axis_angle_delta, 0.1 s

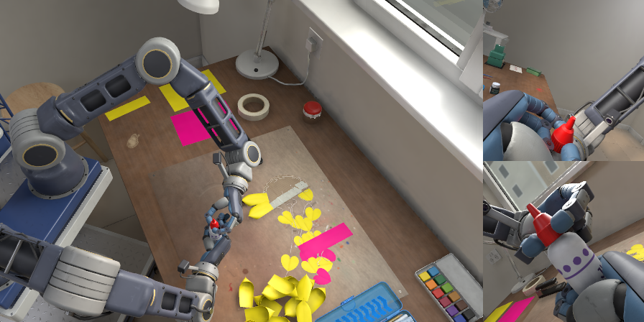R 646 135 855, -65 76 -4, 76 65 7, 0, tips 11 47 94, 17 31 64, 5 29 62, -7 24 57. L 668 92 914, -52 -81 -26, -83 56 -9, 2, tips 13 -27 88, 15 -52 94, 3 -30 57, -8 -35 48. Camera 887 -334 1794, -19 58 -79, 95 31 0

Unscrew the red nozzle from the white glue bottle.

right position: 0.1 0.1 0.0; rotation: 0.02 -0.11 -0.99 2.0; thumb: 0.3 1.7 -1.0; index: -0.1 -0.2 -0.7; middle: 0.0 0.0 -0.6; ring: 0.0 0.1 -0.3
left position: 0.1 -0.1 0.0; rotation: -0.03 0.10 0.99 3.1; gripper: 0.0; thumb: 0.2 -1.1 -0.4; index: 0.3 1.4 -0.9; middle: 0.1 0.1 0.0; ring: 0.0 0.0 0.0
